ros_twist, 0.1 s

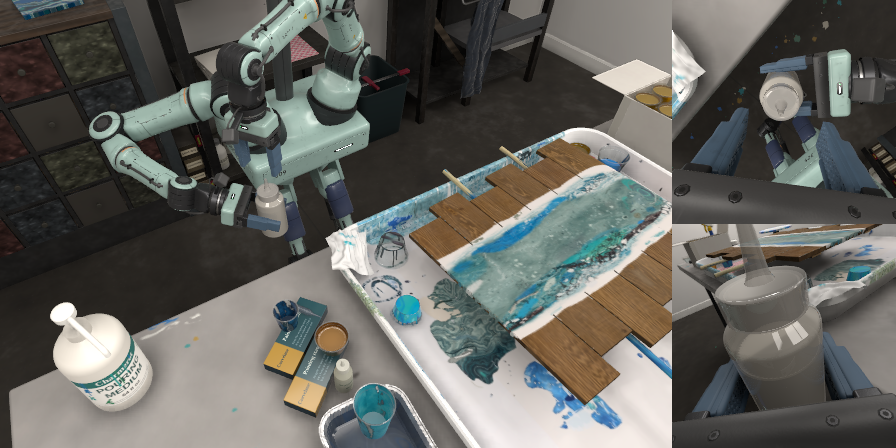R 259 -218 82, 60 76 -23, 79 -62 0, 65. L 249 -232 232, 0 0 -100, -85 -53 0, 68. Camera 999 -472 853, -60 33 -73, 52 85 -4

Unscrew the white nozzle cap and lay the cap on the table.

right_twist: {linear: {x: 0.000, y: 0.000, z: 0.000}, angular: {x: 0.00, y: 0.00, z: 0.00}}
right_gripper: {position: 0.061}
left_twist: {linear: {x: 0.002, y: 0.000, z: -0.049}, angular: {x: 0.00, y: -0.01, z: -0.37}}
left_gripper: {position: 0.065}
